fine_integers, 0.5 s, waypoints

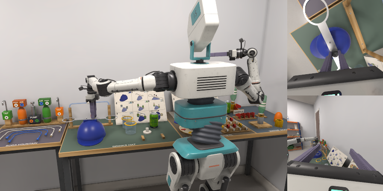R 350 -234 552, 58 81 -7, 81 -58 -7, 128. L 482 579 145, 0 0 -100, 92 -40 0, 24. Base. Camera -1085 631 693, 93 -25 -26, -26 -97 -1
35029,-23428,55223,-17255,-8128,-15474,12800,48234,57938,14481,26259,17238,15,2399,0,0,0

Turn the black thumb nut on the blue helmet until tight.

35011,-23442,55225,-17254,-8127,-15475,12800,48233,57949,14485,31412,385,6,0,-17,-2,2
